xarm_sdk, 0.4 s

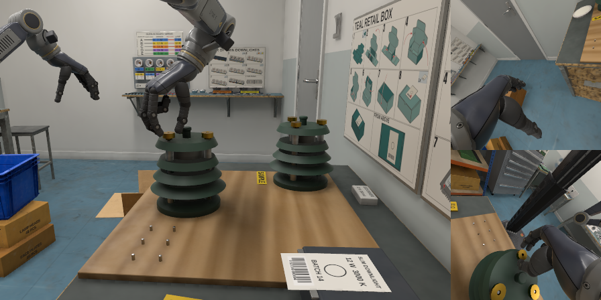R 408 -227 195, 0 1 -100, -95 32 1, 26, tips 15 26 124, 23 67 126, 6 68 125, -10 41 66, -21 39 60. L 435 273 224, 0 0 -100, -100 0 0, 96, tips 15 12 123, 21 -106 124, 4 -106 125, -13 -107 122, -28 -104 102. Base. Camera 1 -786 321, 69 68 -25, 70 -72 0
right.set_servo_cartesian([407.8, -226.6, 194.6, 179.7, 0.3, -108.8])
right.set_gripper_position(232)
right.move_thumb(14.8, 26.1, 124.0)
right.move_index(23.5, 66.7, 125.6)
right.move_middle(6.2, 67.9, 124.9)
right.move_ring(-9.9, 40.7, 66.1)
right.move_little(-21.0, 39.2, 59.7)
left.set_servo_cartesian([435.1, 273.4, 223.9, 179.9, 0.1, -90.0])
left.set_gripper_position(850)
left.move_thumb(15.0, 12.0, 123.1)
left.move_index(21.1, -105.7, 124.2)
left.move_middle(4.0, -106.2, 125.3)
left.move_ring(-12.6, -106.9, 121.5)
left.move_little(-28.2, -104.4, 102.2)
base.move(0.0, 0.0, 0.0)

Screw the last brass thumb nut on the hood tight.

right.set_servo_cartesian([408.7, -226.2, 189.4, 179.8, -0.2, -113.9])
right.set_gripper_position(177)
right.move_thumb(14.9, 26.2, 124.1)
right.move_index(23.8, 64.7, 125.5)
right.move_middle(6.2, 60.9, 124.9)
right.move_little(-20.7, 39.2, 59.9)
left.set_servo_cartesian([435.5, 273.8, 223.7, 179.9, 0.0, -90.0])
base.move(-0.1, 0.0, 0.0)
